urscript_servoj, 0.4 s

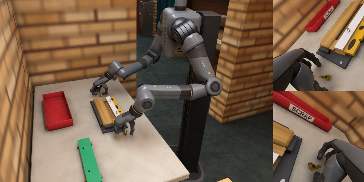R joints 14 13 -49 91 -13 -64 57, 536 -5 6, 6 3 -100, 100 5 6, 19, tips 17 22 108, 26 71 109, 6 44 74, -13 40 66. L joints -32 19 13 124 33 -60 -14, 359 417 24, -1 0 -100, -100 5 1, 39, tips 17 -8 124, 27 -84 125, 6 -44 75, -13 -40 67. Torso joints 771. Base. Camera 311 1267 696, -2 -89 -46, -100 2 0
servoj([0.2452, 0.2293, -0.8607, 1.5889, -0.2321, -1.1130, 1.0024]) # right
rq_move(204) # right
set_thumb([0.017, 0.022, 0.108]) # right
set_index([0.026, 0.071, 0.109]) # right
set_middle([0.006, 0.044, 0.074]) # right
set_ring([-0.013, 0.040, 0.066]) # right
servoj([-0.5625, 0.3231, 0.2322, 2.1613, 0.5840, -1.0403, -0.2441]) # left
rq_move(152) # left
set_thumb([0.017, -0.008, 0.124]) # left
set_index([0.027, -0.084, 0.125]) # left
set_middle([0.006, -0.044, 0.075]) # left
set_ring([-0.013, -0.040, 0.067]) # left
set_torso([0.771])
set_base([0.000, 0.000, 0.0000])

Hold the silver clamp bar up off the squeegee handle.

servoj([0.2472, 0.2306, -0.8536, 1.6201, -0.2230, -1.1420, 0.9872]) # right
set_thumb([0.017, 0.021, 0.108]) # right
set_index([0.027, 0.071, 0.109]) # right
set_middle([0.006, 0.044, 0.075]) # right
servoj([-0.5640, 0.3251, 0.2372, 2.1769, 0.5826, -1.0535, -0.2326]) # left
set_thumb([0.016, -0.008, 0.123]) # left
set_middle([0.006, -0.044, 0.074]) # left
set_ring([-0.013, -0.041, 0.066]) # left
